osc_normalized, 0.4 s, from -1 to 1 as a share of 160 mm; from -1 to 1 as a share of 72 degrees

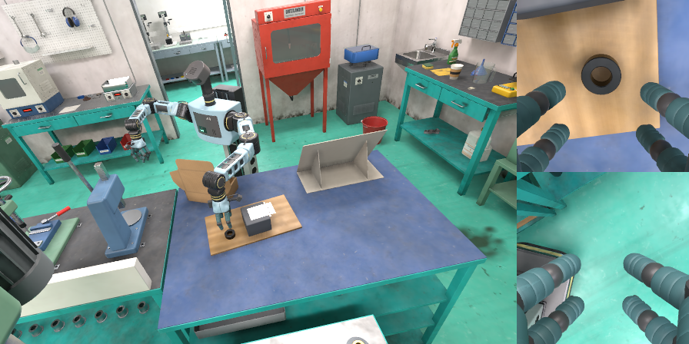R 421 -321 121, 17 4 -98, 26 -97 0, 30, tips 18 -23 131, 19 22 131, -19 23 131, -19 -23 131. L 562 487 111, 0 0 -100, 75 66 0, 52, tips 18 34 131, 19 -34 131, -19 -34 131, -19 35 131. Base. Camera 1082 1155 936, -62 -52 -58, -57 81 -13

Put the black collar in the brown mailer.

[0.000, 0.000, 0.000, 0.000, 0.000, 0.000, 0.47, 0.000, 0.000, 0.000, 0.000, 0.000, 0.000, 0.000, 0.000, 0.000, 0.000, 0.000, 0.000, -0.003, -0.009, -0.334, 0.003, -0.004, 0.000, 0.07, 0.000, 0.000, 0.000, 0.000, 0.000, 0.000, 0.000, 0.000, 0.000, 0.000, 0.000, 0.000, 0.000, 0.000, 0.000]
